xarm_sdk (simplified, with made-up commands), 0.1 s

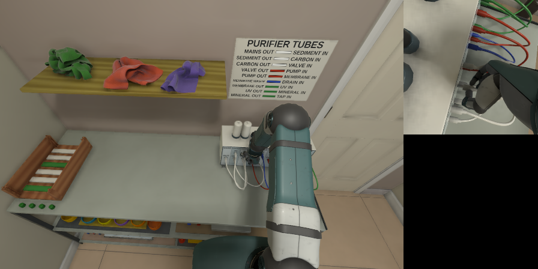R 621 -44 928, 43 51 -74, -25 -73 -64, 5, tips 17 31 106, 18 60 107, 6 42 71. Base. Head 2 48. Camera 17 178 1794, 67 2 -74, 4 -100 0
arm.set_servo_cartesian([621.2, -44.3, 927.5, -139.1, -10.6, -27.8])
arm.set_gripper_position(46)
arm.move_thumb(16.6, 31.2, 106.2)
arm.move_index(18.2, 60.3, 106.7)
arm.move_middle(6.4, 42.5, 70.6)
base.move(0.0, 0.0, 0.0)
head.move(2.0, 48.0)

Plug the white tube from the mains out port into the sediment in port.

arm.set_servo_cartesian([615.7, -44.4, 928.6, -138.6, -12.6, -27.4])
arm.set_gripper_position(121)
arm.move_thumb(18.6, 26.2, 106.2)
arm.move_index(16.6, 67.5, 108.0)
arm.move_middle(6.4, 42.5, 72.6)
base.move(-0.1, 0.0, 0.0)
